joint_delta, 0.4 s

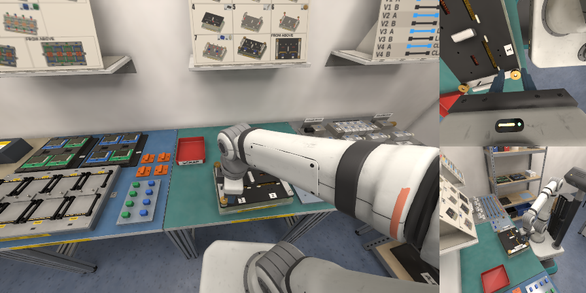R joints -35 -22 139 0 63 124, 251 133 113, 0 1 -100, -100 -1 0, 35. Torso joints 312. Base. Camera 6 155 549, 73 4 -68, 6 -100 0

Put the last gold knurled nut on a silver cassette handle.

R753474497499532064506 B500500500
